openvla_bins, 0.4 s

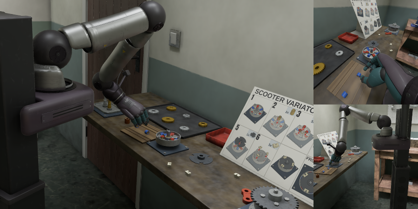R -58 70 1483, 27 69 67, 78 25 -58, 8, tips 15 31 124, 16 63 125, 6 43 74, -10 40 66, -22 39 59. Base. Camera 624, 7 -94 -33

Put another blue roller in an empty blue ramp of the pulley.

126 134 131 132 142 129 20 128 128 128 128 128 128 128 128 128 128 128 128 128 128 128 128 128 128
